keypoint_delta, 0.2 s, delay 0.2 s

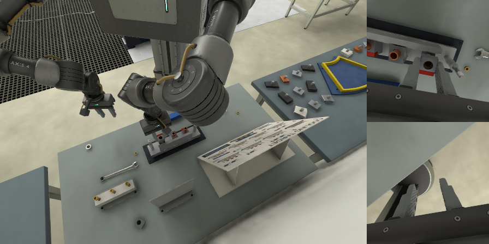R -359 630 439, 0 100 0, -100 0 -2, 42. L -107 635 323, 6 99 -12, -90 0 -43, 27. Base. Camera 741, -1 85 53, 100 1 0

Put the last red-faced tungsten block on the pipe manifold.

R501500499499500501499499501 L507505485512503539463503515 B500500500
